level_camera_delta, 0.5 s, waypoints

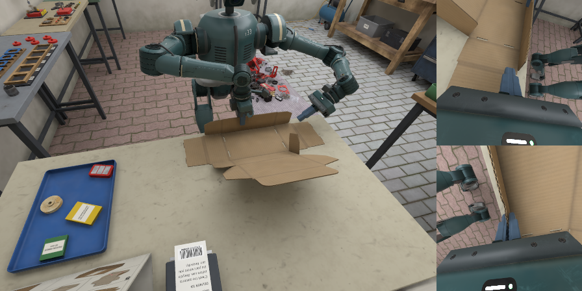R 103 564 662, 10 99 3, 22 0 -97, 3. L 354 568 692, -74 64 -18, -24 0 97, 0. Base. Camera 618, 1 73 68, 100 -1 0

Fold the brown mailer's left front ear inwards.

R500505501500499500497 L448515540500498500501 B500500500
